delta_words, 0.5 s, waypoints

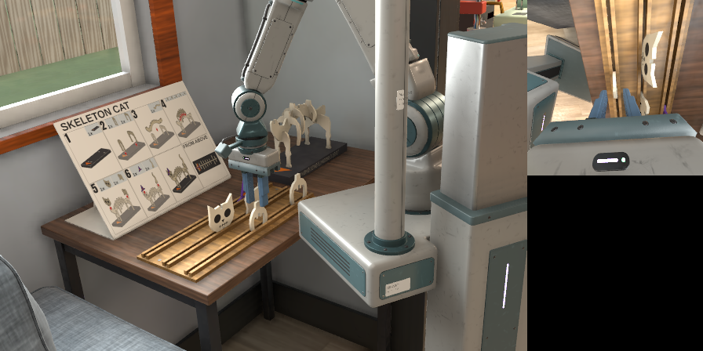R -55 586 1254, 1 100 -1, -79 1 61, 28. Base. Camera 1430, -3 39 92, 100 7 0

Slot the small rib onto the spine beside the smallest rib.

R down 5 tipaway 0 B500500500
